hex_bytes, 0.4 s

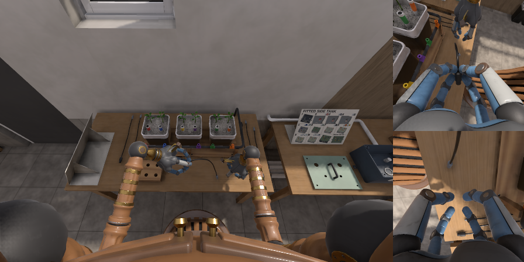R 238 1025 351, -12 99 3, 78 8 62, 37, tips 0 -28 179, 28 0 179, 0 28 179, -28 0 179. L -50 840 333, 72 69 8, 63 -59 -51, 18, tips 0 15 178, 15 -1 179, 2 -23 178, -22 2 177. Base. Head 0 57. Camera 1117, 0 84 54, 100 0 0

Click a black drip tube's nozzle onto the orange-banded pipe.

7AF89584F7AE76979DCFF8008008008008008008008008008008008005E23C47CE96A6D38BCFBF800800800800800800800800800800800800800800800800800
